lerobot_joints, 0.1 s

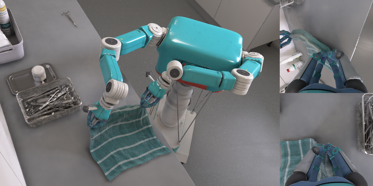R joints 98 55 -69 62 -111 94 23, 661 -382 1015, 36 -34 -87, -93 -10 -35, 0, tips 0 -3 123, 5 0 126, 0 9 124, -8 0 123. L joints 120 11 -77 70 -93 64 -87, 483 -199 1017, 44 -39 -81, -90 -15 -42, 0, tips 0 8 123, 5 0 125, 0 -6 125, -9 0 123. Torso joints 321. Camera 1190 -159 2030, -60 -6 -80, -27 95 13
{"right_j1.pos": 98.0, "right_j2.pos": 54.6, "right_j3.pos": -69.1, "right_j4.pos": 62.3, "right_j5.pos": -111.4, "right_j6.pos": 93.7, "right_j7.pos": 23.4, "right_grip.pos": 0, "right_thumb_x.pos": 0.0, "right_thumb_y.pos": -2.9, "right_thumb_z.pos": 123.5, "right_index_x.pos": 5.3, "right_index_y.pos": 0.0, "right_index_z.pos": 125.9, "right_middle_x.pos": 0.0, "right_middle_y.pos": 9.5, "right_middle_z.pos": 124.2, "right_ring_x.pos": -7.6, "right_ring_y.pos": 0.0, "right_ring_z.pos": 123.5, "left_j1.pos": 120.4, "left_j2.pos": 11.1, "left_j3.pos": -77.1, "left_j4.pos": 69.8, "left_j5.pos": -92.7, "left_j6.pos": 64.5, "left_j7.pos": -87.0, "left_grip.pos": 0, "left_thumb_x.pos": 0.0, "left_thumb_y.pos": 7.8, "left_thumb_z.pos": 123.2, "left_index_x.pos": 5.5, "left_index_y.pos": 0.0, "left_index_z.pos": 124.7, "left_middle_x.pos": 0.0, "left_middle_y.pos": -5.9, "left_middle_z.pos": 125.2, "left_ring_x.pos": -9.5, "left_ring_y.pos": 0.0, "left_ring_z.pos": 122.9, "t1.pos": 321.1}

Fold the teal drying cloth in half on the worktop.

{"right_j1.pos": 99.3, "right_j2.pos": 56.0, "right_j3.pos": -68.7, "right_j4.pos": 62.6, "right_j5.pos": -110.7, "right_j6.pos": 95.2, "right_j7.pos": 22.2, "right_grip.pos": 0, "right_thumb_x.pos": 0.0, "right_thumb_y.pos": 25.2, "right_thumb_z.pos": 99.2, "right_index_x.pos": -35.5, "right_index_y.pos": 0.0, "right_index_z.pos": 84.1, "right_middle_x.pos": 0.0, "right_middle_y.pos": -30.5, "right_middle_z.pos": 87.2, "right_ring_x.pos": 30.4, "right_ring_y.pos": 0.0, "right_ring_z.pos": 87.5, "left_j1.pos": 121.9, "left_j2.pos": 11.3, "left_j3.pos": -76.5, "left_j4.pos": 71.0, "left_j5.pos": -94.2, "left_j6.pos": 63.5, "left_j7.pos": -84.4, "left_grip.pos": 0, "left_thumb_x.pos": 0.0, "left_thumb_y.pos": -20.1, "left_thumb_z.pos": 100.8, "left_index_x.pos": -32.5, "left_index_y.pos": 0.0, "left_index_z.pos": 84.8, "left_middle_x.pos": 0.0, "left_middle_y.pos": 33.1, "left_middle_z.pos": 84.3, "left_ring_x.pos": 28.3, "left_ring_y.pos": 0.0, "left_ring_z.pos": 88.6, "t1.pos": 321.0}
